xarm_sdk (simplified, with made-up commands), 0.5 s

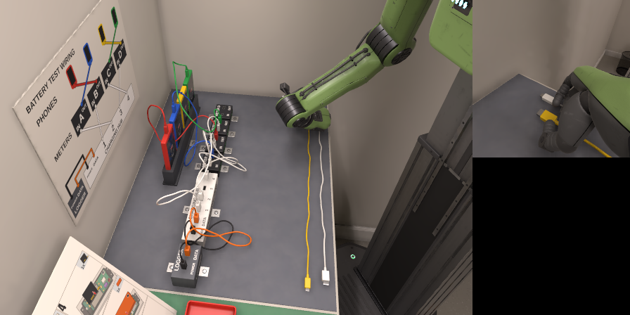R 94 -395 11, -10 -51 -85, -98 19 0, 14, tips 17 26 106, 17 68 107, 6 43 75, -10 41 66. Base. Camera 632 382 824, -24 -64 -73, -94 35 0
arm.set_servo_cartesian([94.1, -395.1, 10.5, 179.8, -31.3, -100.8])
arm.set_gripper_position(125)
arm.move_thumb(17.2, 26.3, 106.3)
arm.move_index(17.4, 67.6, 107.4)
arm.move_middle(6.4, 43.3, 74.5)
arm.move_ring(-10.0, 40.6, 66.0)
base.move(0.0, 0.0, 0.0)

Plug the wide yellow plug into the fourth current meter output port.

arm.set_servo_cartesian([94.1, -395.9, -2.4, 179.9, -31.1, -101.5])
arm.move_thumb(16.8, 26.8, 106.4)
arm.move_index(17.1, 67.7, 107.2)
arm.move_middle(6.4, 43.4, 73.8)
arm.move_ring(-10.0, 40.6, 66.1)
